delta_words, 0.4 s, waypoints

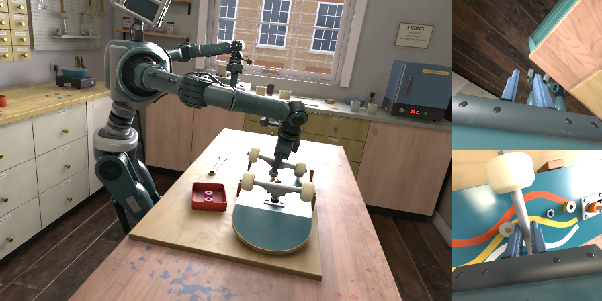R 211 390 1061, -8 91 41, 23 -38 90, 15. L 66 259 1834, -1 100 0, 27 0 -96, 26. Base. Camera 492, 3 32 95, 100 -10 0

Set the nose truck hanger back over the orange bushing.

R right 1 up 41 away 2 tipnear 3 tipright 1 close 15 B500500500
